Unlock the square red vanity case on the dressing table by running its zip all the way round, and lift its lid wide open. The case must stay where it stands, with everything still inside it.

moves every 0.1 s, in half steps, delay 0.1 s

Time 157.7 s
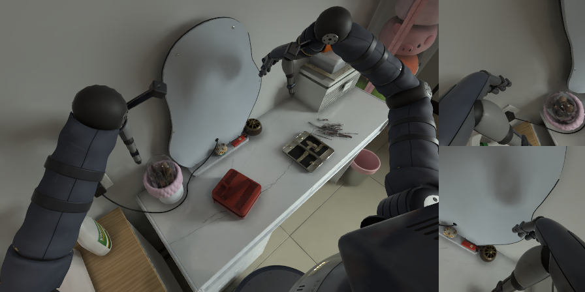C552 R545610396500600500438500578096t515488623i521606624m504606625r487607622l472604602e627606371 L446608338500600500562500422096t515512623i521394624m504394625r487393622l472396602e437597251

hold
R500496500 L500496500
R500486500e500486500 L500486500e500486500
R500472500e500472500 L500472500e500472500
R501460498e500462500 L501460498e500462500
R501452498e497456500 L500452497e502456501
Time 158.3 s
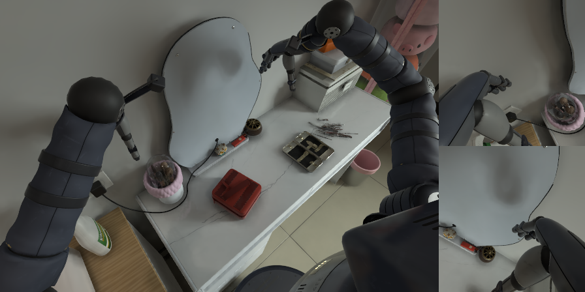C552 R545606396500600500438500578096t515488623i521606624m504606625r487607622l472604602e627603371 L446603338500600500562500422096t515512623i521394624m504394625r487393622l472396602e437594251

R498450499e497456500 L500452500e502456501
R498456499e497458500 L500458500e502460501
R500464500e500464500 L500464500e500464500
R500464500e500464500 L500462500e500462500
R500464500e502464501 L500462500e498462499
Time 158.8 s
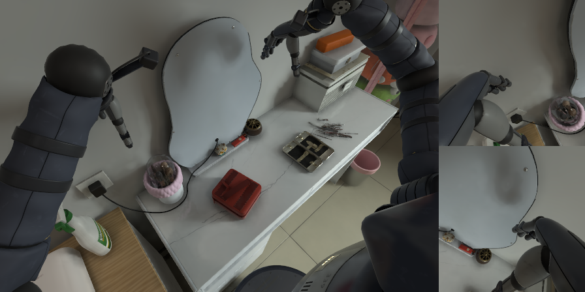C552 R545594396500600500438500578096t515488623i521606624m504606625r487607622l472604602e626591371 L446591338500600500562500422096t515512623i521394624m504394625r487393622l472396602e438583251

R500460500e500460500 L501460498e500460500
R501462498e501462498 L501462498e500462500
R501462498e500464500 L500462500e500464500
R500462500e500462500 L500462500e500462500
R500464500e500462500 L500464500e498462499
